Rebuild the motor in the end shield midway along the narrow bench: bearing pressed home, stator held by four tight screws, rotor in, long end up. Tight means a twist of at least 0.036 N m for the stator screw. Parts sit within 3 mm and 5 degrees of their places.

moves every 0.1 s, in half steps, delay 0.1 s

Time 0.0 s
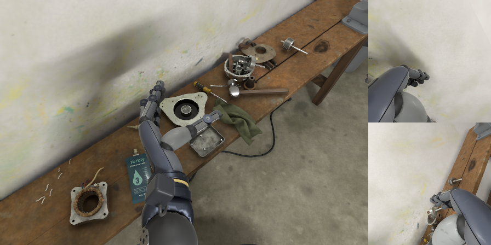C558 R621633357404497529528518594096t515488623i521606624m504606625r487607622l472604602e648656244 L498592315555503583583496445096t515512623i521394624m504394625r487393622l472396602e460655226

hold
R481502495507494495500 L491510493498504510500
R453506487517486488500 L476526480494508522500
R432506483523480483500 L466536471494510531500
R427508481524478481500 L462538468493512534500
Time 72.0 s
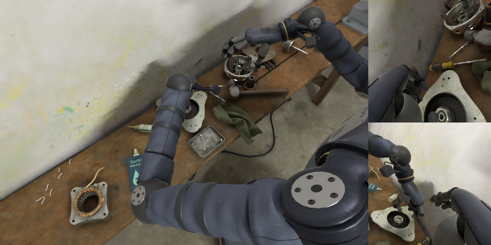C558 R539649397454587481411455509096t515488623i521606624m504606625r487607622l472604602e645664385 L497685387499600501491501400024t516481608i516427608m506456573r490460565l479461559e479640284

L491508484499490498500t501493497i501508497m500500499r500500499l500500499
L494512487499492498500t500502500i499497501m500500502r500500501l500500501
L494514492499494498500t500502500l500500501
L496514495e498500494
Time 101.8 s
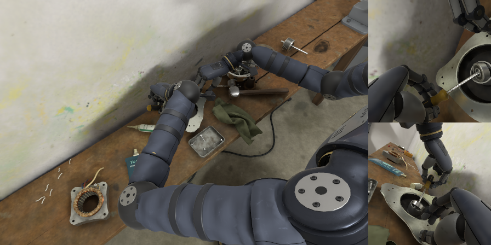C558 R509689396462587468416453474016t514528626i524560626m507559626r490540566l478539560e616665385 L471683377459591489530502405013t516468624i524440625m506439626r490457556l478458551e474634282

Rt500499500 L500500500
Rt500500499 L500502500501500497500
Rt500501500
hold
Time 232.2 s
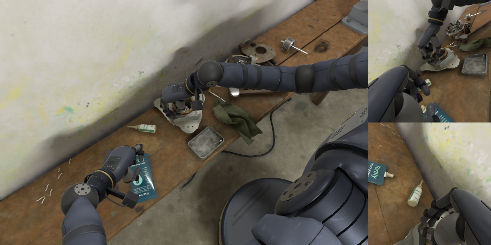C558 R483683370493600494402494518003t515536624i524553625m506555625r490540564l479539558e588655382 L464670318528593522485527405007t518469606i518437608m507456574r490460566l479460559e480607220

hold
hold
hold
R500500500m500499500
Rt500501500m500499500
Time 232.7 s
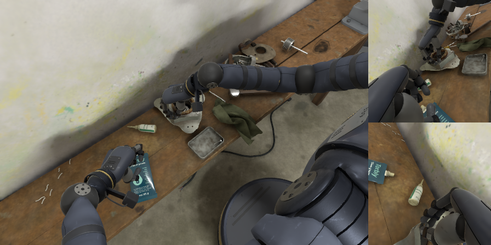C558 R483684370493600494402494518003t515536624i524553625m506555625r490540564l479539558e588655382 L464670318528593522485527405007t518469606i518437608m507456574r490460566l479460559e480607220

Rt500499500i500501500m500501500
Rt500498500i500503500m500502500
Rt500496500i500504500m500504500
Rt500496500i500504500m500504500
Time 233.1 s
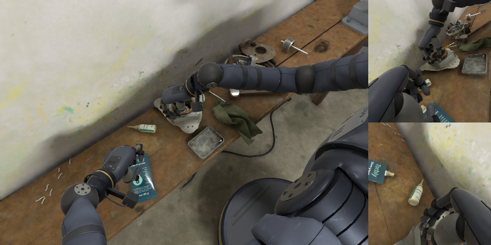C558 R483684370493600494402494518007t515534625i524555625m506557626r490540564l479539558e588655382 L464670318528593522485527405007t518469606i518437608m507456574r490460566l479460559e480607220

Rt500499500i500505500m500504500r500500501l500500501
hold
Rr500500501
hold
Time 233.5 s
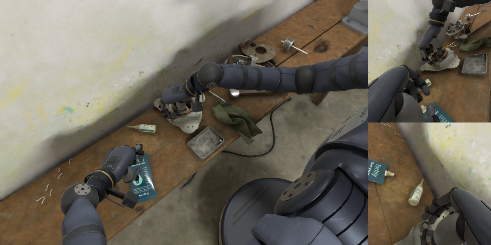C558 R483684370493600494402494518013t515533625i524560625m506561626r490540566l479539559e588655382 L464670318528593522485527405007t518469606i518437608m507456574r490460566l479460559e480607220

Rr500500501
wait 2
R500480500t500503499i500499500m500498499
R504462498500498500500t501507498i499497499m500496498r500501498l500500499
R526460485501490502500t500502500i500499500m500499500r499500500l500499500
R550470470503482501500t501504499i500498499m500498499r500500499l500500499
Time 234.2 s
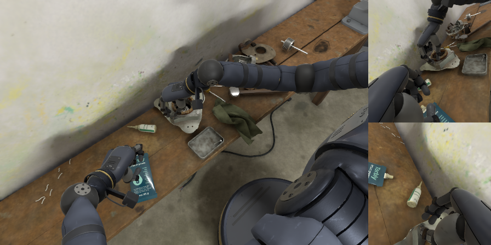C558 R484679369493600494402494516006t515537623i523559625m506558624r490540565l479539559e589654384 L464670318528593522485527405007t518469606i518437608m507456574r490460566l479460559e480607220

R571486459503476503500t500504499r500500497l500500497 L503498501
R582498452503470503500t500499501i500499501m500499501r500500501l500500501
R585508449505468502500t499500500i500501500m500500501r500500501l500500501
R584508447505468502500t500503499i499498499m500498499r500501499l500500499
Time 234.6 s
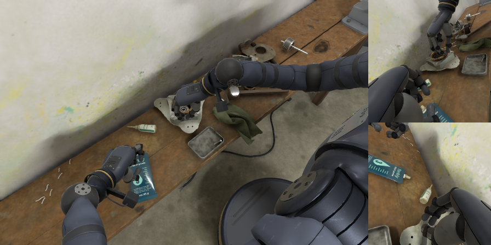C558 R499676360491600496400491497004t515538624i524558625m506557625r490540565l479539558e601659387 L464670318528593522485527405007t518469606i518437608m507456574r490460566l479460559e480607220

R584512447503470503500t500498500i500499500m500501500r500500501l500500501
R579514451503472501500t500497501i500500501m500501500
R558526467503478501500
R533540480502486499500
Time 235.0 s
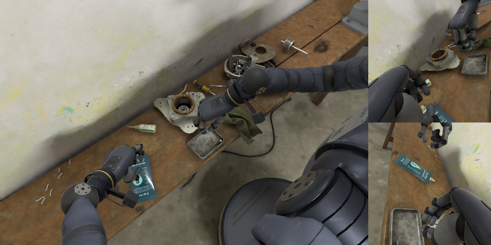C558 R516679350490599497403489476006t515537624i524557625m506558625r490540566l478539559e613661389 L464670318528593522485527405007t518469606i518437608m507456574r490460566l479460559e480607220

R516546491
R506544498
R502538499
R500532500
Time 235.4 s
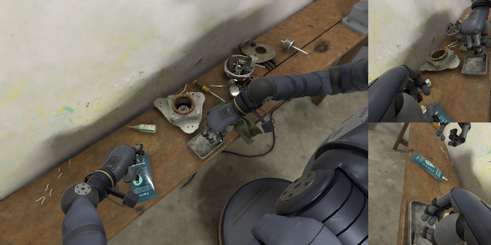C558 R519688348491600497404490472007t515536624i523557625m506558625r490540566l478539560e618663387 L464670318528593522485527405007t518469606i518437608m507456574r490460566l479460559e480607220

R500520500 L500500500
hold
hold
hold
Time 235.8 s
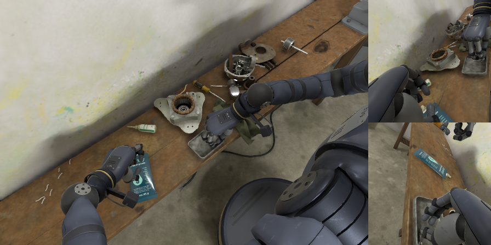C558 R519692348490600497404490472007t515536624i523557625m506558625r490540566l478539560e619664387 L464670318528593522485527405007t518469606i518437608m507456574r490460566l479460559e480607220

R500510500
R500520500500498500500
R501520502500496500500
R500514504499494503500
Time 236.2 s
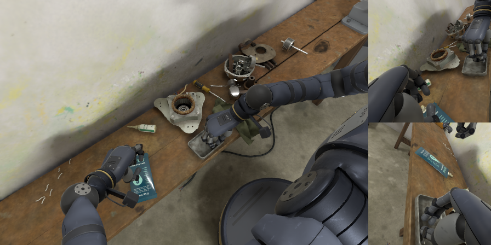C558 R519695348491600497405490471007t515536624i523557625m506558625r490540566l478539560e619664386 L464670318528593522485527405007t518469606i518437608m507456574r490460566l479460559e480607220

R499508509500490500500
R500506515500488500500
R497506519500486500500
R494506518500486500500t500497501
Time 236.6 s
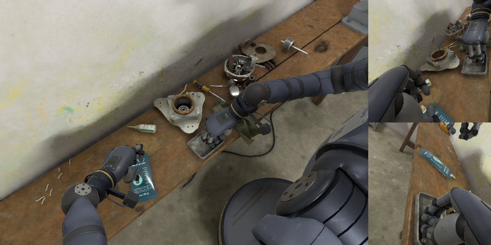C558 R519695350490599496408489463004t516539623i523557625m506558625r490540566l478539560e619662390 L464670318528593522485527405007t518469606i518437608m507456574r490460566l479460559e480607220

R494506516500486500500t499496501
R491506515500486500500t498495501
R488506512500486500500t498494502
R485506511499488498500t497494502
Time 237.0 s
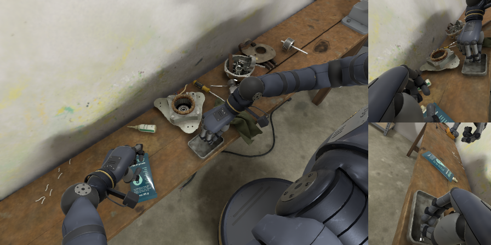C558 R517695353490599495412489454004t517538624i523557625m506558625r490540566l478539560e616659394 L464670318528593522485527405007t518469606i518437608m507456574r490460566l479460559e480607220

R486506508501488497500t497494502
R485508506502486499500t496494501
R486508502500486500500
R486498502500486500500t500501500
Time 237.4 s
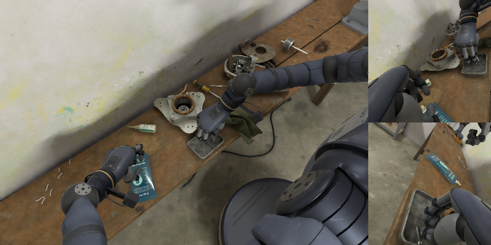C558 R513696354492599494417490445010t514532625i523557625m506558625r490540566l478539560e612656395 L464670318528593522485527405007t518469606i518437608m507456574r490460566l479460559e480607220

R487488501500490500500
R489478500501494502500t501503499
R495468498501496502500t501502499
R500466500
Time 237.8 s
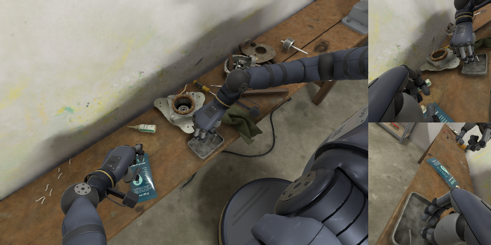C558 R511692354492599494420490441007t515535624i523557625m506558625r490540566l478539560e608654396 L464670318528593522485527405007t518469606i518437608m507456574r490460566l479460559e480607220

R500476500
hold
hold
hold
R519508498498506501500e519502505
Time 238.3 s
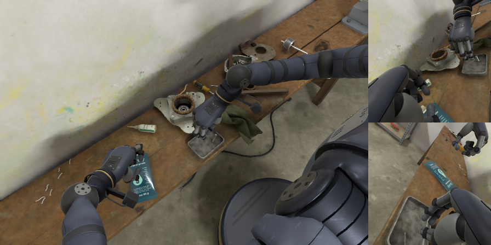C558 R511689354492599494420490440007t515536624i523557625m506558625r490540566l478539560e608653397 L464670318528593522485527405007t518469606i518437608m507456574r490460566l479460559e480607220

R535514496498510501500
R541520495500512500500
R533520495500510500500
R518522497
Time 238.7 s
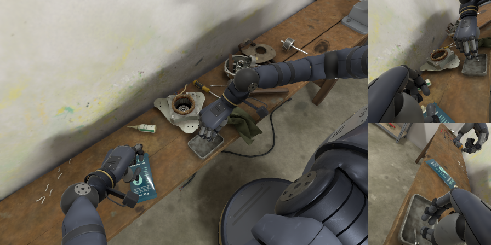C558 R518692353491599494416489446007t515536624i523557625m506558625r490540566l478539560e616656397 L464670318528593522485527405007t518469606i518437608m507456574r490460566l479460559e480607220

R506520499
R499516503
R493510505500496500500
R489504505500492500500
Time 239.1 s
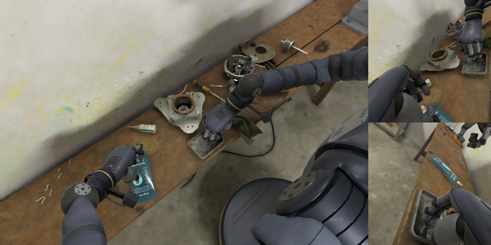C558 R519695353491599494416489447007t515536624i523557625m506558625r490540566l478539560e617656397 L464670318528593522485527405007t518469606i518437608m507456574r490460566l479460559e480607220

R485500506500490500500
R485500504500490500500
R485500504500488500500
R486498502500486500500
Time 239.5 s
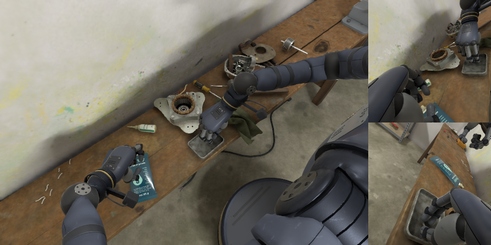C558 R516696354491599494420489441007t515536624i523557625m506558625r490540566l478539560e613654398 L464670318528593522485527405007t518469606i518437608m507456574r490460566l479460559e480607220

R487498499500488500500
R488488498500490500500
R493478499500494500500
R496468502
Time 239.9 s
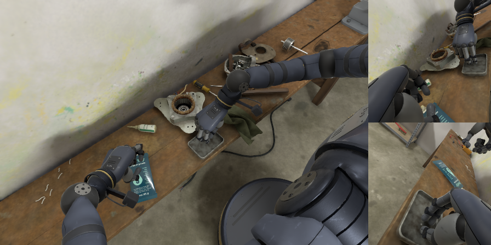C558 R513694354492599493425489434007t515536624i523557625m506558625r490540566l478539560e609653398 L464670318528593522485527405007t518469606i518437608m507456574r490460566l479460559e480607220

R500466500
R500478500
hold
hold
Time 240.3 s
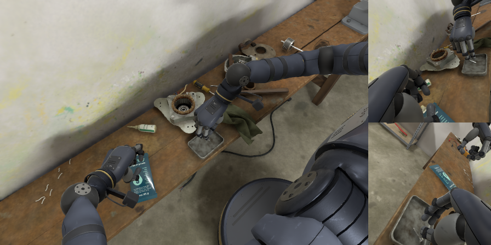C558 R513689354492599493426489434007t515536624i523557625m506558625r490540566l478539560e608651400 L464670318528593522485527405007t518469606i518437608m507456574r490460566l479460559e480607220

hold
R500478500t500495500i500506500m500505500 L519504514500512504500t500495500i501505500
R501456502499500498500 L538510527502524510500
R500444511491504493500 L547512534504530514500i500504500
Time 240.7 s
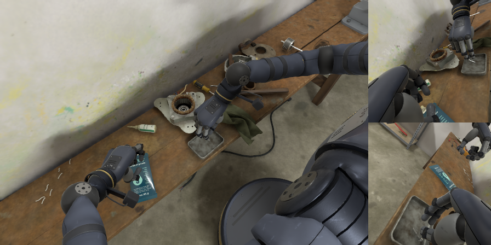C558 R513686354492599493426489434012t515534624i523560625m506560625r490540566l478539560e607650401 L467671320527594521479527406003t518467606i518440608m507456574r490460566l479460559e479611222

R500446520482510488500t500498500 L547512534503532516500t500501500i500501499
R498454525476512484500 L550512535503532516500t500499499i500503498m500500498r500500498l500500498
R497468528472514481500 L551512537503532516500t500502500i500501500m500500501r500500501l500501500e491534534
R497474529472516480500 L550512535502532514500t500500499i500503499m499500500r500500499e490532537
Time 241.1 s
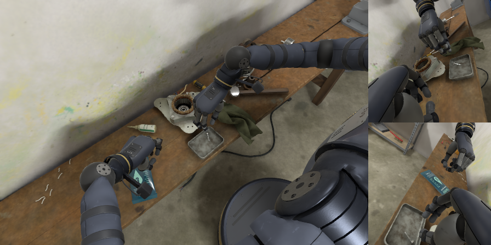C558 R513675357500598480420488441017t515531624i523563625m506563625r490540566l478539560e606647403 L477674327521596517455525415000t518465606i519443607m507456573r490460565l479460558e478619228

R500476530474516481500 L550512535502532514500t500499501i500499501m500500502r500500501
R500478530474516481500 L550514535502532514500t500498500i500501500m499500500
R497478529472516481500 L551514537502532514500t500499501i500499501m500500501
R497478529472514481500 L551518539501534513500
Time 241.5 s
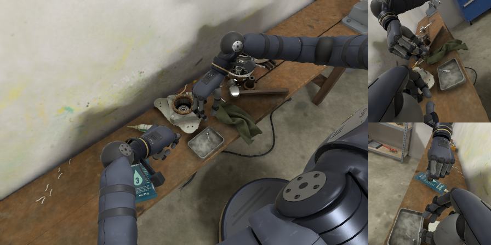C558 R513670363511591460412490454017t515531624i523563625m506563625r490540566l478539560e605645404 L487677335513598514433520428000t518464606i519443607m506457574r490460566l478461559e476627237

R499478529472514481500 L551520539501534513500i500499500
R499478529472516480500 L550524540498534512500
R499478529472516480500 L552528541496534511500
R499478529474516481500 L551532543493534509500
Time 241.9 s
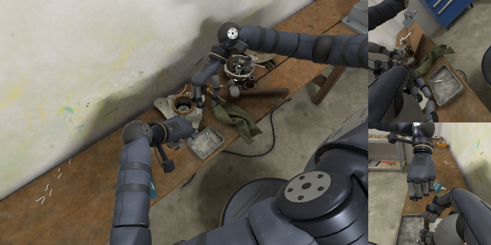C558 R513665369517578440406495466017t515531624i523563625m506563625r490540566l478539560e604644405 L497682343508599511415512448000t518464607i519442608m506457575r490460566l478461559e476635252

R500482526475514482500 L551534543493532509500
R501488517485508489500 L550536546493532509500
L549536544492532508500
L544532538492530506500
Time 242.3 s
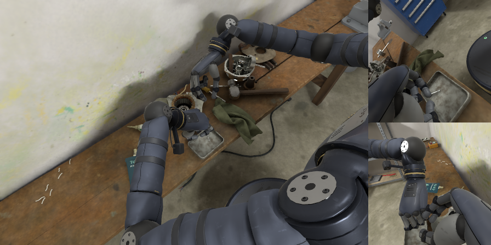C558 R513661373519567428403500474017t515531624i523563625m506563625r490540566l478539560e604644405 L508689353503600504405504470000t518464607i519442608m506457575r490460566l478461559e478642271

R502500499500500500500 L535526531493524505500
L520514517497514503500
L509504505
R499500498
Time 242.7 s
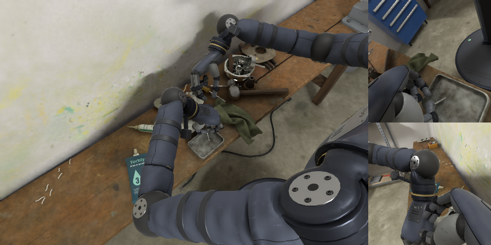C558 R513661373519567428403500474017t515531624i523563625m506563625r490540566l478539560e604644405 L514694358500600500401500484000t518464607i519442608m506457575r490460566l478461559e480644280

hold
hold
hold
L498500501
hold
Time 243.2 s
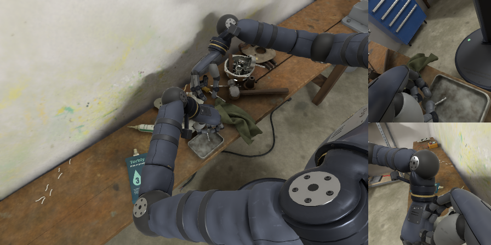C558 R513661373519567428403500474017t515531624i523563625m506563625r490540566l478539560e604644405 L514694358500600500401500484000t518464607i519442608m506457575r490460566l478461559e480644280

hold
hold
L504508489e496496491
L507516480
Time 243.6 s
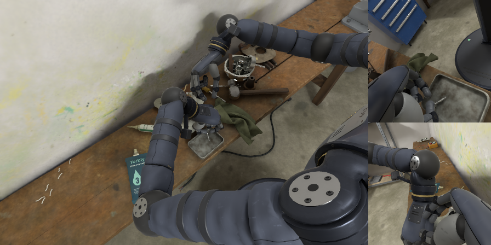C558 R513661373519567428403500474017t515531624i523563625m506563625r490540566l478539560e604644405 L514694357500600500401500484000t518464607i519442608m506457575r490460566l478461559e480643279

L504522483
L501522493
L502522499
L501522502
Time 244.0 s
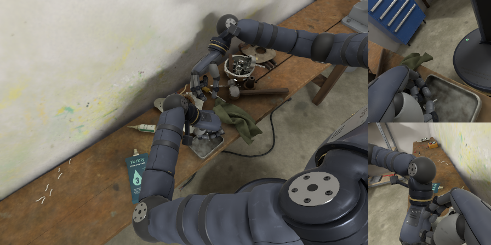C558 R513661373519567428403500474017t515531624i523563625m506563625r490540566l478539560e604644405 L515699355500600500401500484000t518464607i519442608m506457575r490460566l478461559e481645277

L500514500
hold
hold
Lt500496500i500504501
hold
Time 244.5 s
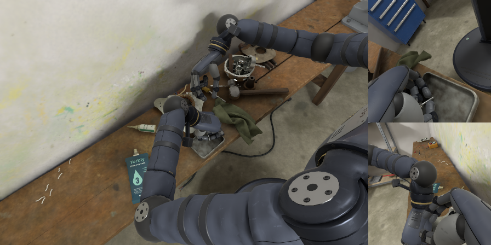C558 R513661372519567428403500474017t515531624i523563625m506563625r490540566l478539560e604644405 L515701355501600500401501484000t518464606i519443607m506457575r490460566l478461559e481645277

Lt500496500i500504501
Lt500496500i500504500
Lt500500499i500501499
Lt501498498i501503498m500500498r500500498l500499499
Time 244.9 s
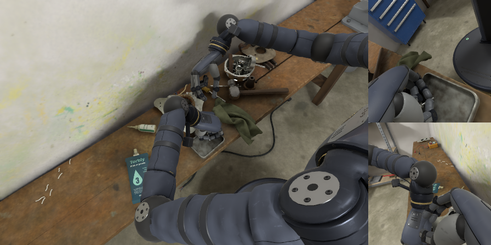C558 R513661372519567428403500474017t515531624i523563625m506563625r490540566l478539560e604644405 L515700355501600500401501484000t518460607i519446608m506457574r490460566l478461559e481645277

Lm500500497r500500497l501500497
L497498499t500497498m500500497l501499497
R500500500 L499492498i500503499m500500497r500500497
L500480500m500500497r500500497l501499498
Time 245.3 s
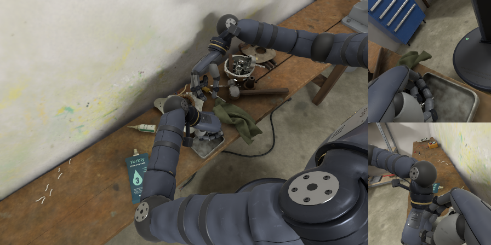C558 R513661373519567428403500474017t515531624i523563625m506563625r490540566l478539560e604644405 L515700355500600500401500484000t518460606i519446607m506457571r490460563l479461556e481645277

L500470500m500500497l500500498
L498462501505500502500m500500497r500500497l500500498
L497454497510498502500
L495456493519496503500m500500497r500499498l500499498
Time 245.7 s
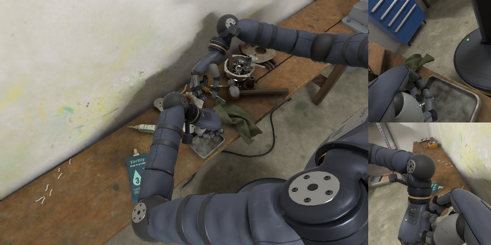C558 R513661373519567428403500474017t515531624i523563625m506563625r490540566l478539560e604644405 L515694355499600503401500484000t518460606i519446608m506457568r490460560l479460554e479642275

L494464492528496505500
L493472490534496507500
L492474492535496507500m500499499r500499499l500499499
L492476492535496507500
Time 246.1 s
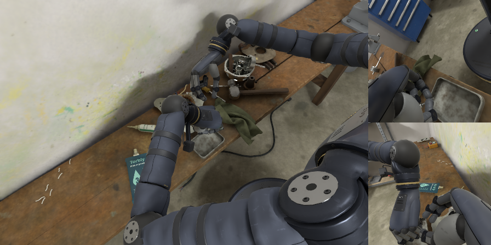C558 R513661372519567428403500474017t515531624i523563625m506563625r490540566l478539560e604644405 L513686354495597523402499481000t518460606i519446608m506456565r490459558l478459553e477640263

L492476491534496507500
R496504491 L492476491534494507500
R492512475 L494478492535494507500
R485520459 L492478492536496508500
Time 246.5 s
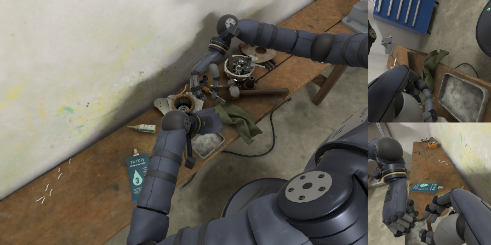C558 R513662371519567428403500474017t515531624i523563625m506563625r490540566l478539560e603645404 L511680353488588547403499477000t518460606i519446608m506456565r490458558l478459552e478638249

R480526448 L492478491534496509500
R480528448 L495484493527496506500
R483524455 L497492497
R488516472
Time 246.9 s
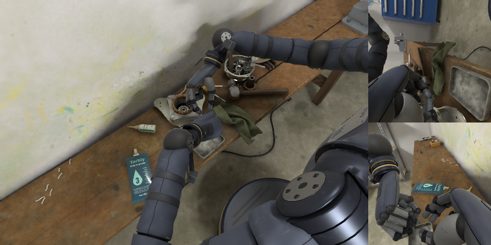C558 R509667361520567428404500474017t515531624i523563625m506563625r490540566l478539560e600648399 L510676352482575564404500474000t518460606i519446608m506456565r490458558l478459552e480635240

R495506489
hold
hold
R500500500
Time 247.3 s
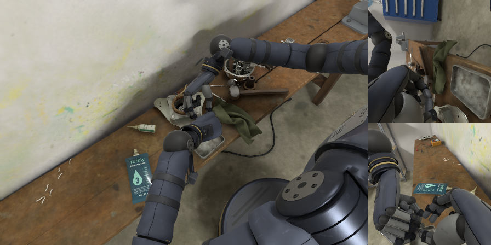C558 R508668358520567428404500474017t515531624i523563625m506563625r490540566l478539560e600648399 L509676353483575564404500474000t518460606i519446608m506456565r490458558l478459552e480635240

R500500496507500501500
R503502488518500506500e507492512
R504506485520500507500
R504510485512500503500
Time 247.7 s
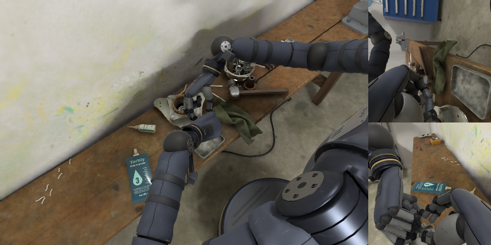C558 R508669356518574435404500474017t515531624i523563625m506563625r490540566l478539560e601647400 L509676353483575564404500474000t518460606i519446608m506456565r490458558l478459552e480635240

R502508490
hold
R500502500
hold
